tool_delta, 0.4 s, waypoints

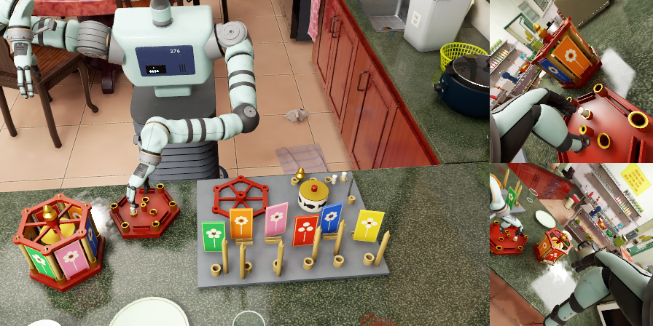R -582 682 1054, 0 100 0, 8 0 -100, 81, tips 13 -10 103, 18 89 104, 3 90 105. L -305 964 890, -2 100 -3, 45 3 89, 43, tips 13 -11 104, 18 -66 106, 4 -67 105. Base. Camera 1036, 0 68 73, 100 0 0

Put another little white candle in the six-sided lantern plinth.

R501499500500500500500 L387591478498500502501t500500500i499499499m500500500 B500500500
